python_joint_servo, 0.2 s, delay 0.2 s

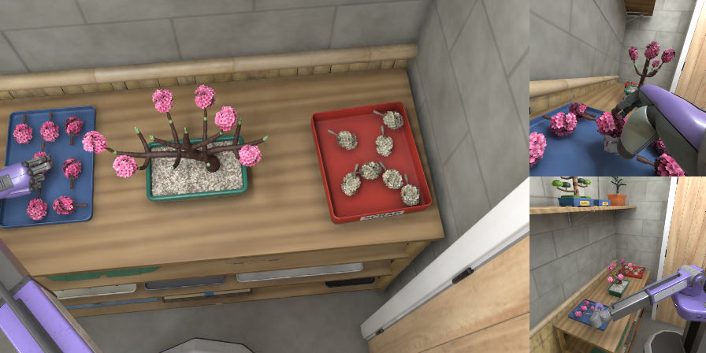R joints -25 74 243 -68 -98 143, 748 90 807, 42 -54 -73, -28 -84 46, 40, tips 15 16 122, 24 71 123, 6 72 123, -8 28 68, -17 30 58. Torso joints 601. Base. Camera 9 -212 2053, 36 -15 -92, -39 -92 0
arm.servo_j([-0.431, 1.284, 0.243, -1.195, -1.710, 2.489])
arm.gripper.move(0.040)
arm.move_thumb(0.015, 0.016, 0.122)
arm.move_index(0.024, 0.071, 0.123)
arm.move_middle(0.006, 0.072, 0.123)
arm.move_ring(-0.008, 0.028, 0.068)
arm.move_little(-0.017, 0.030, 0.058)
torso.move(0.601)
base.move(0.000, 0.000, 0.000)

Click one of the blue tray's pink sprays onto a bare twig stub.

arm.servo_j([-0.383, 1.351, 0.236, -1.190, -1.743, 2.154])
arm.gripper.move(0.025)
arm.move_thumb(0.017, 0.038, 0.117)
arm.move_index(0.023, 0.060, 0.121)
arm.move_middle(0.006, 0.062, 0.120)
arm.move_ring(-0.008, 0.028, 0.064)
arm.move_little(-0.016, 0.031, 0.058)
